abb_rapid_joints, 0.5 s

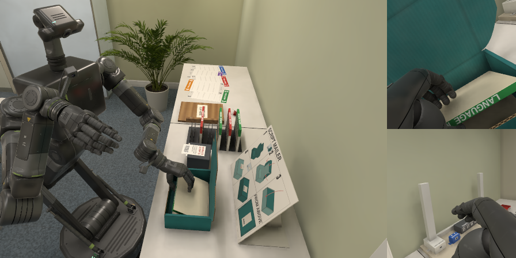R joints 59 41 -9 136 27 -105 80, 461 -270 489, 75 33 -57, 62 -66 43, 96, tips 15 -12 123, 21 106 124, 4 106 125, -13 107 122, -28 104 102. L joints 46 6 -65 88 -10 -84 82, 551 -33 82, 34 -7 -94, -91 -26 -31, 41, tips 14 -18 124, 21 -75 125, 4 -72 125, -13 -71 122, -28 -74 109. Torso joints 325. Base. Camera 827 -668 877, -29 76 -58, 92 38 4
T_ROB_R: MoveAbsJ [58.6,41.0,-9.2,136.1,27.3,-105.0,80.1], vmax, fine, tool0;
T_ROB_R: g_MoveTo 96.0;
T_ROB_R: Set_thumb [15.0,-12.0,123.1];
T_ROB_R: Set_index [21.1,105.7,124.2];
T_ROB_R: Set_middle [3.9,106.3,125.3];
T_ROB_R: Set_ring [-12.5,106.7,121.6];
T_ROB_R: Set_little [-28.1,104.4,102.2];
T_ROB_L: MoveAbsJ [46.2,5.8,-64.9,88.1,-9.7,-83.6,81.5], vmax, fine, tool0;
T_ROB_L: g_MoveTo 40.8;
T_ROB_L: Set_thumb [14.4,-17.8,124.1];
T_ROB_L: Set_index [21.2,-75.3,125.1];
T_ROB_L: Set_middle [3.6,-72.0,125.2];
T_ROB_L: Set_ring [-12.9,-71.0,121.8];
T_ROB_L: Set_little [-27.7,-73.5,109.0];
Set_torso [325.4];
Set_base [0.0,0.0,0.0];

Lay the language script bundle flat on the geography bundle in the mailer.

T_ROB_R: MoveAbsJ [58.6,40.9,-9.3,136.2,27.2,-105.1,80.2], vmax, fine, tool0;
T_ROB_L: MoveAbsJ [47.4,2.4,-60.1,83.1,-2.6,-87.5,78.6], vmax, fine, tool0;
T_ROB_L: g_MoveTo 60.9;
T_ROB_L: Set_thumb [15.2,-6.5,123.2];
T_ROB_L: Set_index [21.2,-81.6,125.2];
T_ROB_L: Set_middle [3.5,-80.9,125.3];
T_ROB_L: Set_ring [-12.9,-80.9,121.9];
T_ROB_L: Set_little [-27.6,-83.0,109.1];
